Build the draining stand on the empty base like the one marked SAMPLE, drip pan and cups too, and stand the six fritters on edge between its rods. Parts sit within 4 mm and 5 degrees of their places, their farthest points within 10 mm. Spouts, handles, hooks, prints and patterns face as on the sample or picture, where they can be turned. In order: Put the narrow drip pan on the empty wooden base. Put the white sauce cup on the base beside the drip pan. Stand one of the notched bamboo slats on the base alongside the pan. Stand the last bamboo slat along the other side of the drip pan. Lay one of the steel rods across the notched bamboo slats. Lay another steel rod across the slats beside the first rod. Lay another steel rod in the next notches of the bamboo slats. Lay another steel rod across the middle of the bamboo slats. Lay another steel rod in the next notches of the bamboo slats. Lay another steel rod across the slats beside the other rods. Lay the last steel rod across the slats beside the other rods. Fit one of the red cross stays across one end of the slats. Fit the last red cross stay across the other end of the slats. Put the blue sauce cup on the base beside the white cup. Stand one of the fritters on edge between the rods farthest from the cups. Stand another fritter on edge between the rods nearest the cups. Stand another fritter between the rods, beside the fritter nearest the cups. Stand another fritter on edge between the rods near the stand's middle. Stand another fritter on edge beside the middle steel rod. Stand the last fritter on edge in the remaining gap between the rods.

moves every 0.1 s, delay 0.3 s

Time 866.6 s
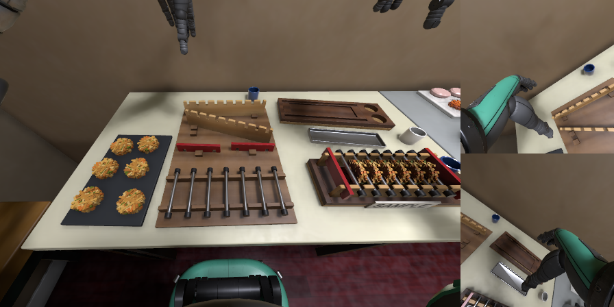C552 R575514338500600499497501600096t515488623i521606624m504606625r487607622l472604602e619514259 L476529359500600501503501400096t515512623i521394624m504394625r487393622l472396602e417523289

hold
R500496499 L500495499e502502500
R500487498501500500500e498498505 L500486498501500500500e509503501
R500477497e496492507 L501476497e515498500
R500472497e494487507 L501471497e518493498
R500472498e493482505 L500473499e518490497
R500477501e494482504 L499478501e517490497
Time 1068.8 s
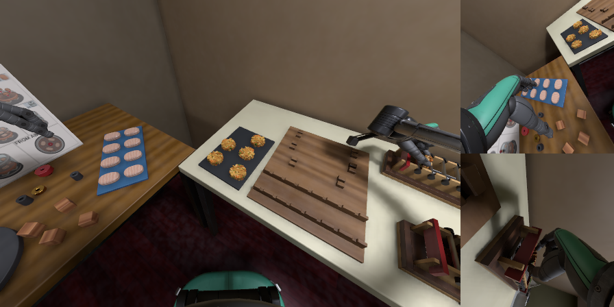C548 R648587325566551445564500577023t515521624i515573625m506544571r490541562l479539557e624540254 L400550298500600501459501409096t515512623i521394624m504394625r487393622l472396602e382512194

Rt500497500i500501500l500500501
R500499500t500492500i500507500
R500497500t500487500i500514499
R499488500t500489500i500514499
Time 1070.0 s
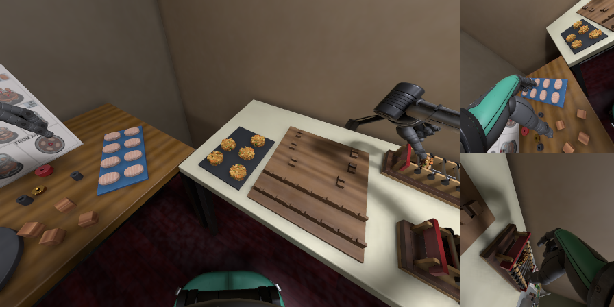C547 R636578328561565455559501580045t515506624i515588625m506543574r490540566l479539559e625537252 L400550298500600501459501409096t515512623i521394624m504394625r487393622l472396602e382512194

R453503512511493517500
R454503512510494518500
R454505511509494518500
R454505511509493518500
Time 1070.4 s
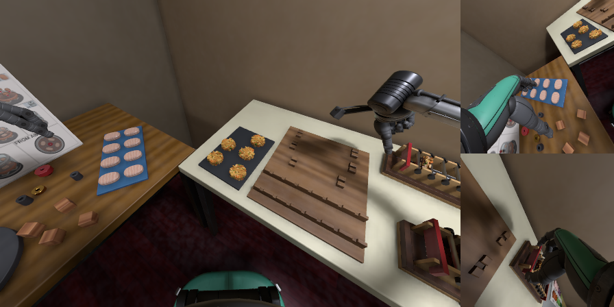C548 R614579335545585473551500586045t515506624i515588625m506543574r490540566l479539559e625536253 L400550298500600501459501409096t515512623i521394624m504394625r487393622l472396602e382512194

R454506512509493518500
R454506512509493518500
R455506512508494518500
R455506512508493519500
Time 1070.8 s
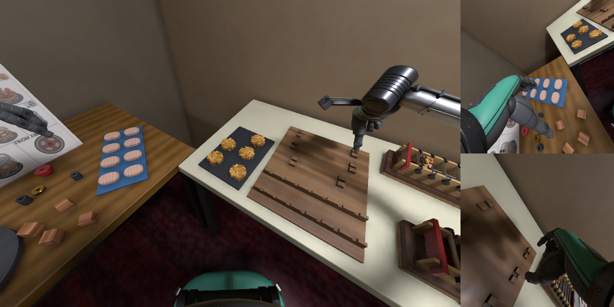C548 R597581339528595486544500590045t515506624i515588625m506543574r490540566l479539559e624537255 L400550298500600501459501409096t515512623i521394624m504394625r487393622l472396602e382512194

R455506513507493519500e498502505
R454506513507493519500e497502507
R454506513507494519500
R455507513506493519500
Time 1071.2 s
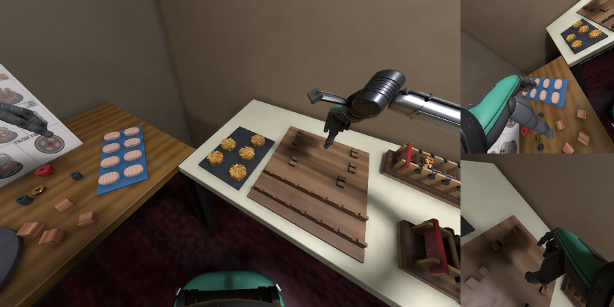C548 R578584344503600498535500594045t515506624i515588625m506543574r490540566l479539559e623538257 L400550298500600501459501409096t515512623i521394624m504394625r487393622l472396602e383512194

R455507513506493519500
R455508513505493519500
R455508513505493520500
R455508513504493520500
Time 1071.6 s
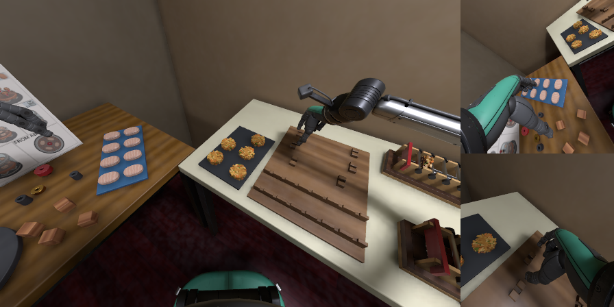C548 R556587351475596507525500597045t515506624i515588625m506543574r490540566l479539559e621541261 L400550298500600501459501409096t515512623i521394624m504394625r487393622l472396602e383512193

R457509513504494519500
R466510511503495515500
R477512507502497510500e493509507
R489508504502499505500
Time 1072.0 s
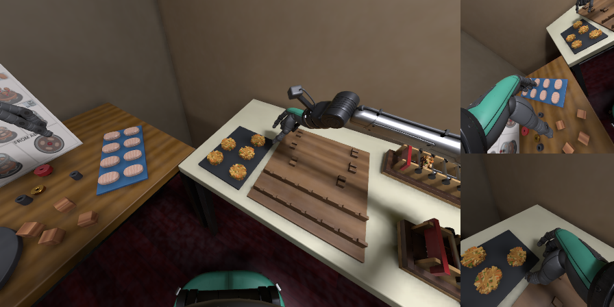C548 R537589356449586508516501599045t515506624i515588625m506543574r490540566l479539559e617547266 L400550298500600501459501409096t515512623i521394624m504394625r487393622l472396602e382512193

R496504501501500502500
hold
hold
hold
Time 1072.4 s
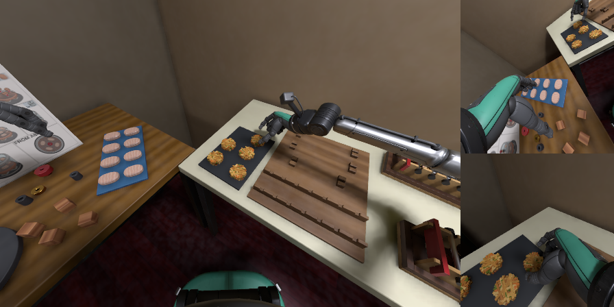C548 R530593358441580508514500599045t515506624i515588625m506543574r490540566l479539559e615550268 L400550298500600501459501409096t515512623i521394624m504394625r487393622l472396602e382512194

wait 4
R502508500
R503515500500499500500
R502520500
R501517500
R500511500
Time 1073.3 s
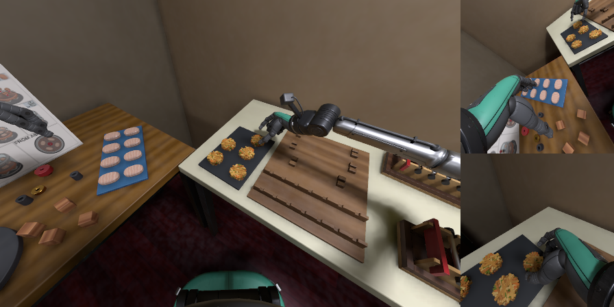C548 R530594358441580508514500599045t515506624i515588625m506543574r490540566l479539559e615550268 L400550298500600501459501409096t515512623i521394624m504394625r487393622l472396602e383512194

hold
hold
hold
Rt500505500i500493500
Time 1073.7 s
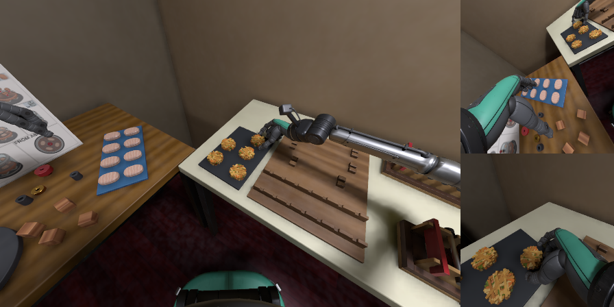C548 R531600358441580508513500599045t515506624i515588625m506543574r490540566l479539559e615552268 L400550298500600501459501409096t515512623i521394624m504394625r487393622l472396602e382512193

Rt500511500i500487500
Rt500511500i500487500
Rt500510500i500495500
Rt501501500
Rt501503500i501495500m500500497r500500498l500500498
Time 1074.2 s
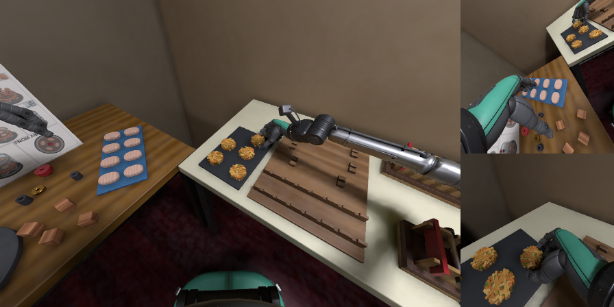C548 R531600358441580508513500599034t515512625i515579625m506543574r490540566l479539559e614552268 L400550298500600501459501409096t515512623i521394624m504394625r487393622l472396602e382512194

Ri501494500r500500497
Rt500505499i501493499m500500497l501500497
Rt499506499m500500497r500500497
Rt499507499m500500497r500500497l501501498
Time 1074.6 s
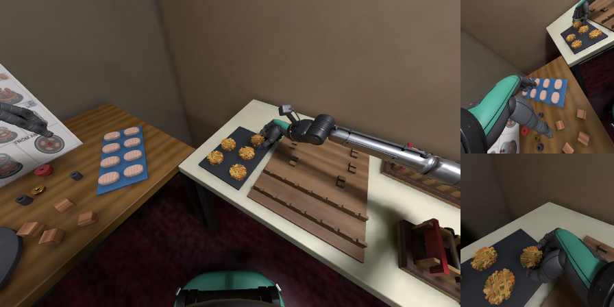C548 R531600358441580508513500599034t515512625i515578625m506543572r490540564l479539558e614552268 L400550298500600501459501409096t515512623i521394624m504394625r487393622l472396602e382512194

Ri500495500m500500497l500501498
R500498500m500500497r499501498
R500488500
R502477499
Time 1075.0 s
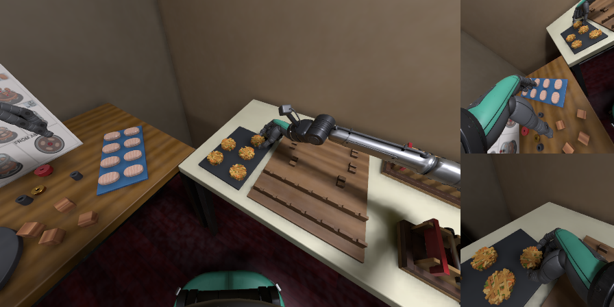C548 R531600358441580508513500599033t514513624i515577625m506544569r491540561l479540556e614552268 L400550298500600501459501409096t515512623i521394624m504394625r487393622l472396602e382512194

R513470494500502496500t502506500i501494499r500501499l500501499
R526470489499503492500
R540476483498505488500
R548483480497505485500
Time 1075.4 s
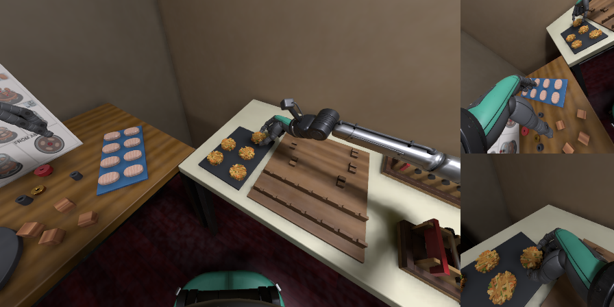C548 R533593357442581508514499599033t514513624i515578625m506544566r490541560l479540554e616549267 L400550298500600501459501409096t515512623i521394624m504394625r487393622l472396602e383512193

R552488479496506484500
R552488479496506484500
R553488479496506483500
R553489479495506483500
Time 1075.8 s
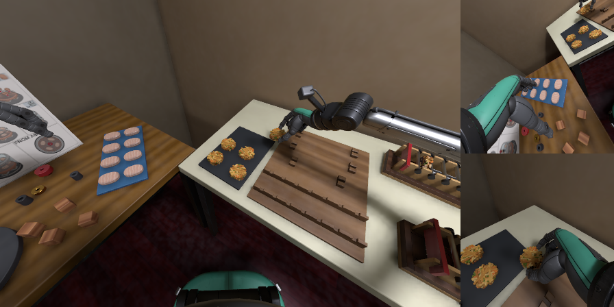C548 R548586351457590509520499598033t516513624i515577625m506544566r490541559l478541554e621544260 L400550298500600501459501409096t515512623i521394624m504394625r487393622l472396602e382512194

R553489479494506483500
R553489479494506484500
R553489479494506484500t499506500m500501500
R553489479494506484500
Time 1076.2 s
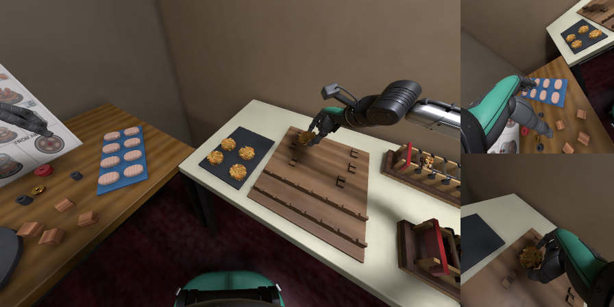C548 R570582343478597507528500596033t516513624i515577625m506544566r490541559l478541554e626538249 L400550298500600501459501409096t515512623i521394624m504394625r487393622l472396602e382512194

R552489480494506484500
R552490480493506484500
R553490480493506484500
R553490480493506484500
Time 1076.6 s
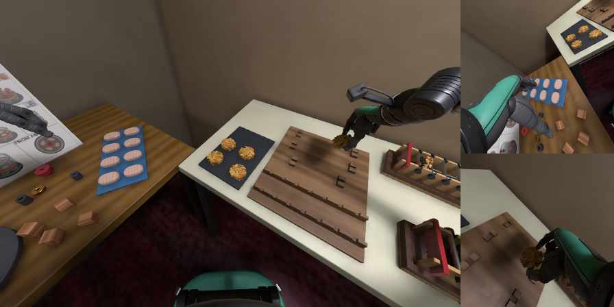C548 R592578334500600500536500593033t515513625i515577625m506544566r490541559l478541554e629533239 L400550298500600501459501409096t515512623i521394624m504394625r487393622l472396602e382512194

R553490480492506484500e502497485
R552490480492506485500e500499487
R552490480492506485500
R553491480491506485500
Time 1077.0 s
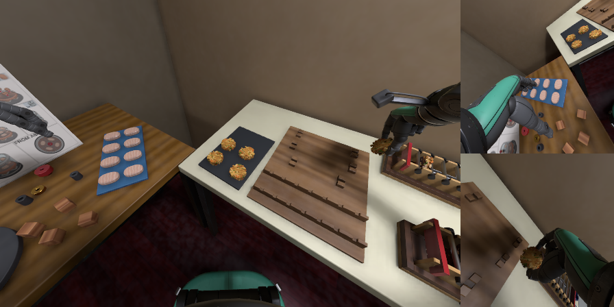C548 R613574326521597490543500590033t515513625i515577625m506544566r490541559l478541554e629530231 L400550298500600501459501409096t515512623i521394624m504394625r487393622l472396602e382512194

R553492481491506485500
R553495481491507485500
R554498480491507485500
R554500480491506485500
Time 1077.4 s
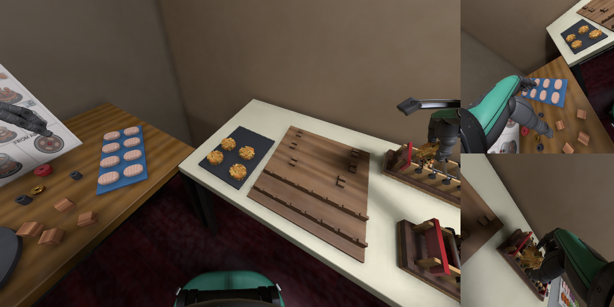C548 R635569317539589477550501586033t515513625i515577625m506544566r490541559l478541554e629529226 L400550298500600501459501409096t515512623i521394624m504394625r487393622l472396602e383512193

R554502480490506486500
R553504481490506486500t501506499
R550510482490505487500
R544517484491504488500
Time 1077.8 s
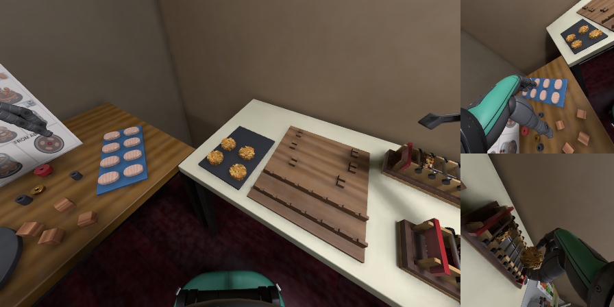C548 R660568307554574460559500581033t515513625i515577625m506544566r490541559l478541554e629527222 L400550298500600501459501409096t515512623i521394624m504394625r487393622l472396602e383512193

R528523490495503493500
R511525496498501497500
R501517500
R499507501
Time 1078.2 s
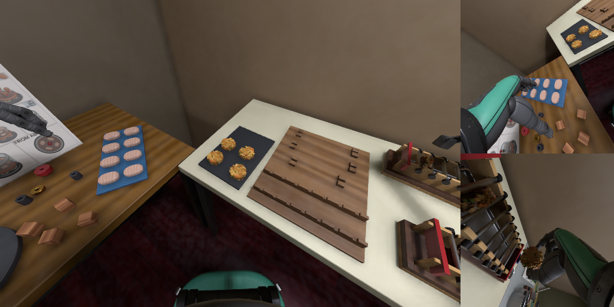C548 R677572301561560449564501577033t515513624i515577625m506544566r490541559l478541554e629527223 L400550298500600501459501409096t515512623i521394624m504394625r487393622l472396602e382512193

hold
R499500500
hold
hold
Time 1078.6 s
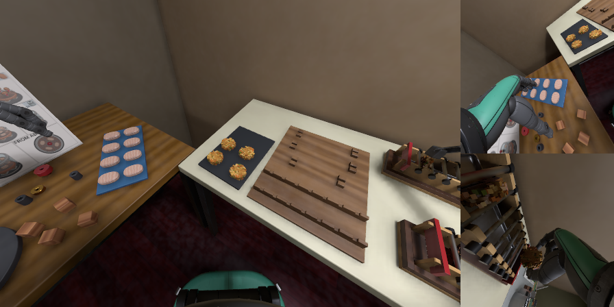C548 R678578301562559448564501577033t515513624i515577625m506544566r490541559l478541554e629527224 L400550298500600501459501409096t515512623i521394624m504394625r487393622l472396602e383512193

hold
R499502501499500498500
R498504501498500497500
R497505501497500496500
R497505501496500496500
R497507501496500496500
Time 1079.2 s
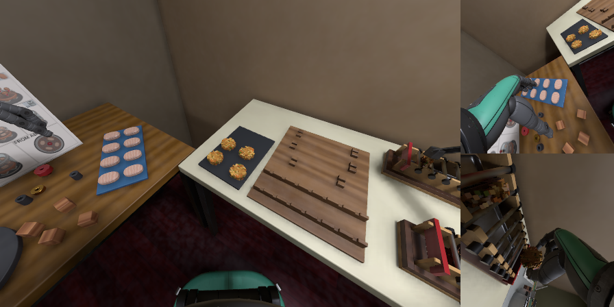C548 R678579301562558448564500577033t515513624i515577625m506544566r490541559l478541554e629527224 L400550298500600501459501409096t515512623i521394624m504394625r487393622l472396602e382512194

R498508501497500496500
R499510500
R500512500
R500512500
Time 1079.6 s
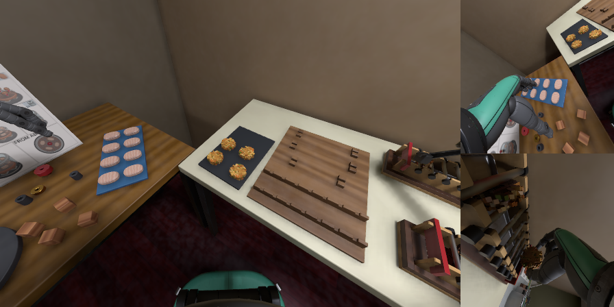C548 R677581301565552445564500577033t515513624i515577625m506544566r490541559l478541554e629529227 L400550298500600501459501409096t515512623i521394624m504394625r487393622l472396602e383512193

R500511500
hold
hold
R500500500
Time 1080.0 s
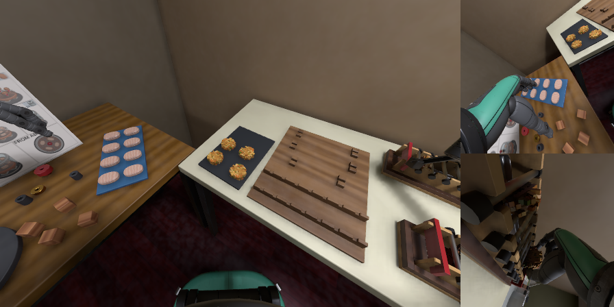C548 R677585301566551445564500577033t515513624i515577625m506544566r490541559l478541554e629530229 L400550298500600501459501409096t515512623i521394624m504394625r487393622l472396602e382512193

hold
hold
Rt501503500i500497500
Rt501500500i500499500
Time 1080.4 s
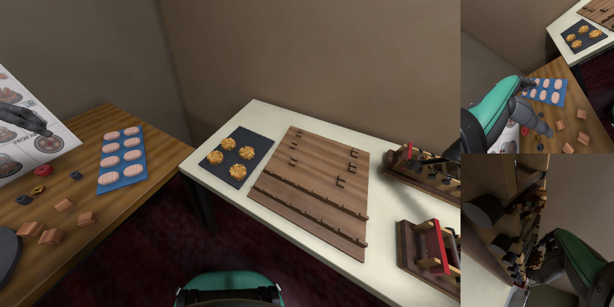C548 R677587301566551445564500577033t515513624i515578625m506544566r490541559l478541554e629530229 L400550298500600501459501409096t515512623i521394624m504394625r487393622l472396602e383512193

Rt500499500i500501500
Rt500498500i500502500
Rt500497500i500502500
Rt500496500i500502500
Rt500495500i500503500
Rt500494500i500502500
Rt501494500
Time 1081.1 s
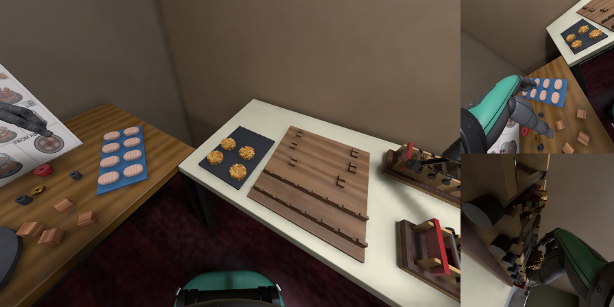C548 R677587301566551445564500577036t515512624i515581625m506544566r490541559l478541554e629530229 L400550298500600501459501409096t515512623i521394624m504394625r487393622l472396602e382512193

Rt501494500
hold
hold
Rt501500500
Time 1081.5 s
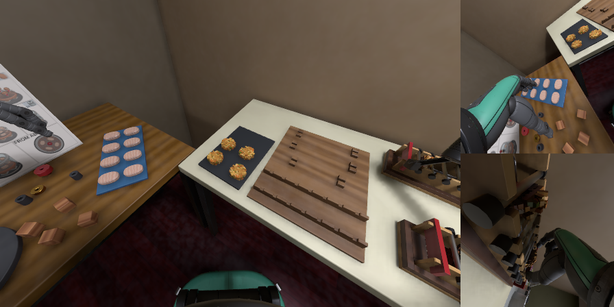C548 R677587301566551445564500577042t514507624i515583625m506544566r490541559l478541554e629530229 L400550298500600501459501409096t515512623i521394624m504394625r487393622l472396602e382512193

hold
Rt502501500
Rt501503500i500497500m500499508r500499507l501498506
Rt501509500i500495500
Rt500513500i500495500
Rt500512500i500495500
Rt501504500i500495500
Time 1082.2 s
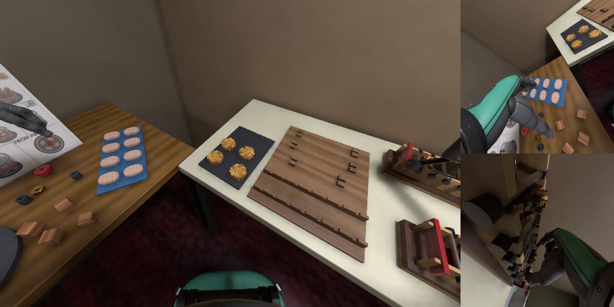C548 R677587301566551445564500577043t515506624i515582625m506544568r490541560l479541555e629530229 L400550298500600501459501409096t515512623i521394624m504394625r487393622l472396602e383512194

Rt500502500
Rt500498500i500499500
Rt500502500i500498500m500500499r500500499l500500499
Ri500497500m500500498r500500498l500500498
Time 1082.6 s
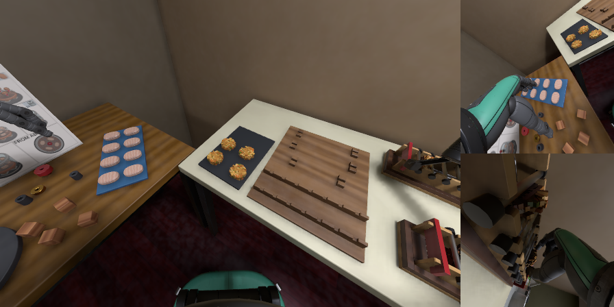C548 R677587301566551445564500577027t515518624i515576625m506543574r490540566l479539560e629530229 L400550298500600501459501409096t515512623i521394624m504394625r487393622l472396602e382512193

Rt500503500m500500497r500500497
Ri500497500l500500498
Ri500501500m500500502r500500502l500500502
Rm500500502r500500502l500500502
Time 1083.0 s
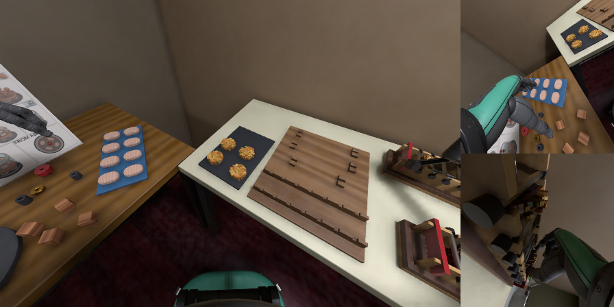C548 R677587301566551445564500577025t515519624i515573625m506543573r490540565l479539558e629530229 L400550298500600501459501409096t515512623i521394624m504394625r487393622l472396602e383512193

Rm500500502r500500502
Rm500500501r500500501
hold
Rt500494500i500506500
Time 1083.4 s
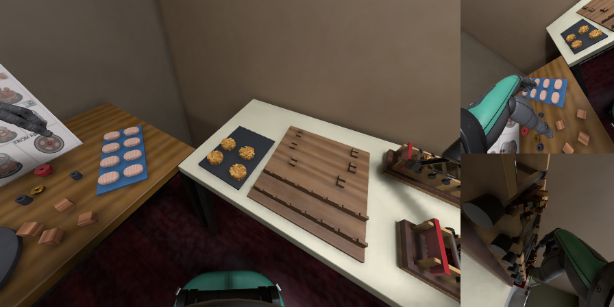C548 R677587301566551445564500577024t515520624i515574625m506543573r490540565l478539559e629530229 L400550298500600501459501409096t515512623i521394624m504394625r487393622l472396602e383512193

R500499500t500488500i500511500
R499492500t500487500i500512500
R499481500
R489475502502499503500
R472477507504497507500e500497492
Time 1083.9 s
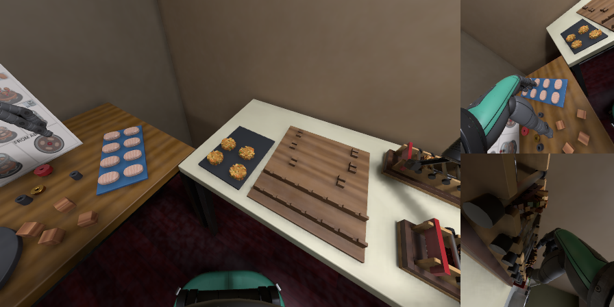C548 R677587301566551445564500577036t515512624i515582626m506543574r490540566l478539560e629530229 L400550298500600501459501409096t515512623i521394624m504394625r487393622l472396602e382512193

R455484512507495510500e500500493
R447491515509494511500
R444496515509493512500
R443498515509493513500
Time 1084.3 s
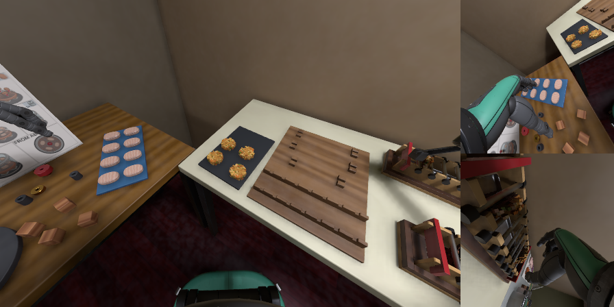C548 R670578303564557449562501579044t515506624i515587625m506543574r490540566l478539560e629529227 L400550298500600501459501409096t515512623i521394624m504394625r487393622l472396602e382512194

R443498516509493514500
R443499516508493515500
R443499516508493515500
R443500516508493515500
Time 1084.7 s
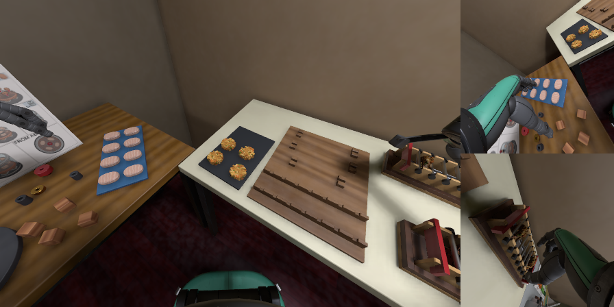C548 R644577311557574465553500585045t515506624i515587625m506543574r490540566l478539560e629529226 L400550298500600501459501409096t515512623i521394624m504394625r487393622l472396602e382512194

R443501516507493514500
R444502516507493515500
R444503516507493515500
R444504516506493515500
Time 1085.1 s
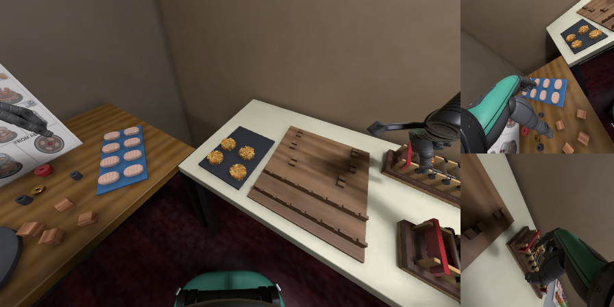C548 R624577317545586477545500589045t515506624i515587625m506543574r490540566l478539560e629530229 L400550298500600501459501409096t515512623i521394624m504394625r487393622l472396602e383512194

R444506516506492515500
R445506516505492515500
R445506516505492516500
R445505516505493516500
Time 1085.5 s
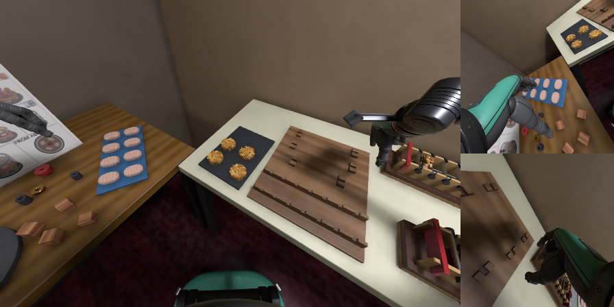C548 R601579324529595488536500593045t515506624i515587625m506543574r490540566l478539560e629532236 L400550298500600501459501409096t515512623i521394624m504394625r487393622l472396602e382512194

R445506516505493516500e494507523
R445506517504493515500e492506527
R445506517504493515500
R445507516503492516500
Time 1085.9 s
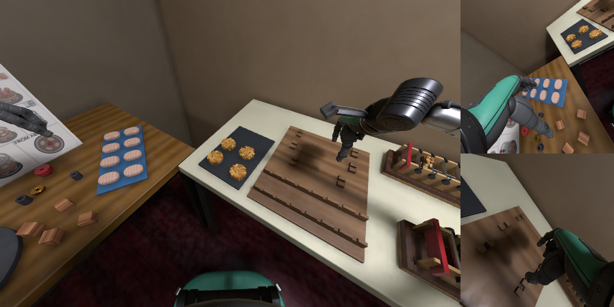C548 R575582331506600498525500597045t515506624i515587625m506543574r490540566l478539560e627537247 L400550298500600501459501409096t515512623i521394624m504394625r487393622l472396602e382512194

R445506517503492517500
R445506517503493516500
R445507517502493516500
R445507517502493516500
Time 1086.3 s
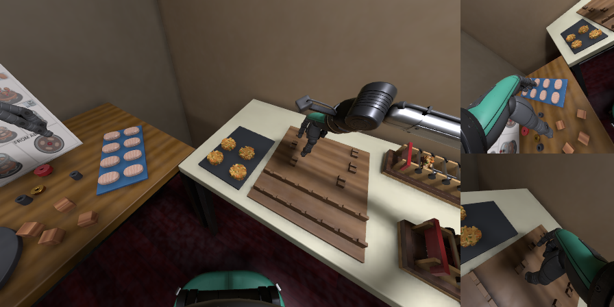C548 R555584337488599502516501599045t515506624i515587625m506543574r490540566l478539560e624539255 L400550298500600501459501409096t515512623i521394624m504394625r487393622l472396602e383512193

R445507518502493516500e481514525
R445507518502493516500
R446507518501493516500
R446508517500493516500
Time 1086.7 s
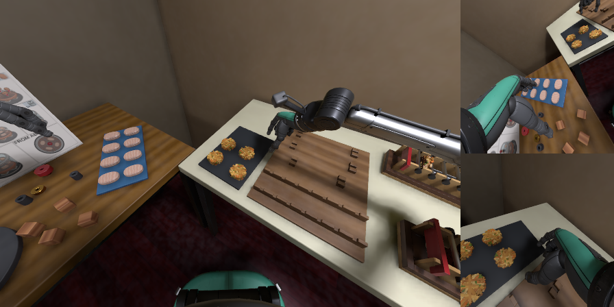C548 R529587345464593501505501600045t515506624i515587625m506543574r490540566l478539560e615547269 L400550298500600501459501409096t515512623i521394624m504394625r487393622l472396602e383512193

R454509515501494514500
R467512511501496510500
R483510507501498506500
R494506503
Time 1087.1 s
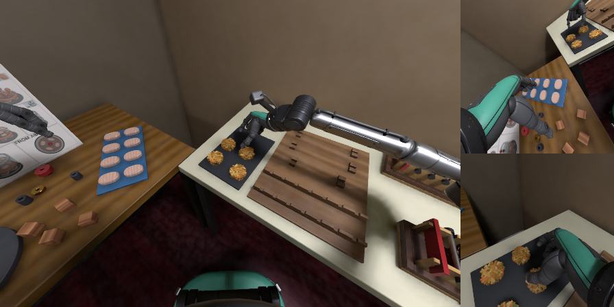C548 R507590351445583497496500600045t515506624i515587625m506543574r490540566l478539560e605554279 L400550298500600501459501409096t515512623i521394624m504394625r487393622l472396602e383512193

hold
R500500500500500500500
R500500500
hold
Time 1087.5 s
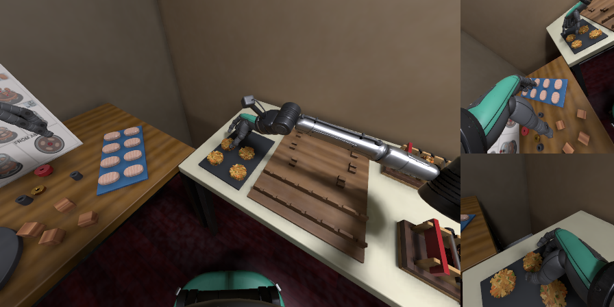C548 R502593353441580497494499600045t515506624i515587625m506543574r490540566l478539560e602557280 L400550298500600501459501409096t515512623i521394624m504394625r487393622l472396602e383512194

R501500500
R501501500
R501507500
R501515501
R501518501
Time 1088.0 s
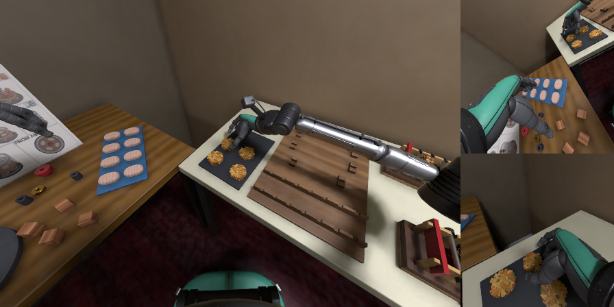C548 R502593353441580496494500600045t515506624i515587625m506543574r490540566l478539560e602557280 L400550298500600501459501409096t515512623i521394624m504394625r487393622l472396602e383512194

R500517500e499503499
R500511499
hold
R500500500
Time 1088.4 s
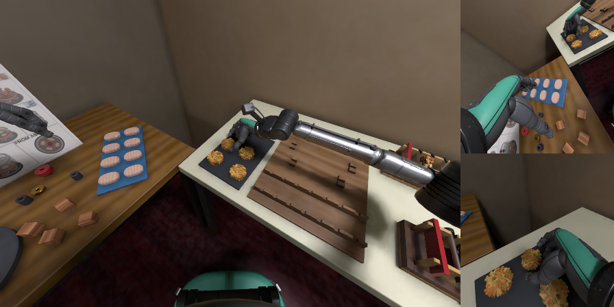C548 R502600353441580496494500600045t515506624i515587625m506543574r490540566l478539560e601559279 L400550298500600501459501409096t515512623i521394624m504394625r487393622l472396602e382512193

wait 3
Rt500504500i500497500
Rt500509500i500492500
Rt500513500i500488500
Rt500512500i500488500
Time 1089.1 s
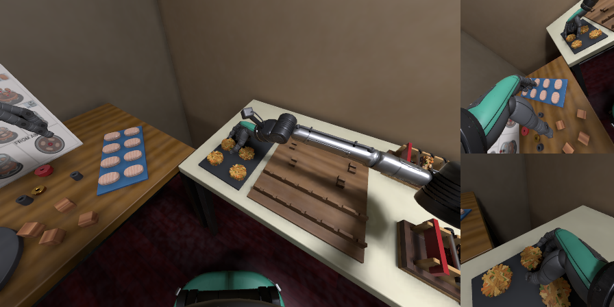C548 R502601354441580497494500600044t515506624i515587625m506543574r490540566l478539560e601559279 L400550298500600501459501409096t515512623i521394624m504394625r487393622l472396602e382512194

Rt501500500i500499500
Rt501503500i501495500m500500498r500500498l501500498
Rm500500497r500500497
Rt500506499i501494499m500500497l501500497
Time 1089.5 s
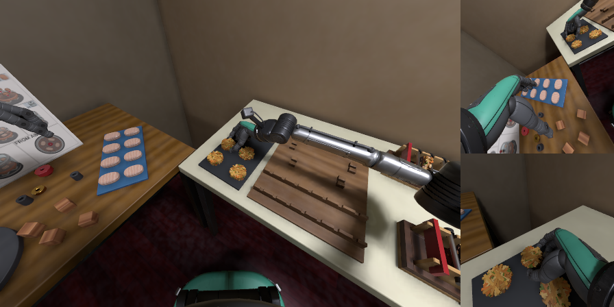C548 R502601354441580497494500600033t515514624i515580626m506543574r490540566l478539560e601559280 L400550298500600501459501409096t515512623i521394624m504394625r487393622l472396602e382512194

Rt499507499i500494499m500500497r500500497
Rt500507499m500500497r500500497l500500498
Rm500500497l500500498
Rm500500497r500501498
R500493500
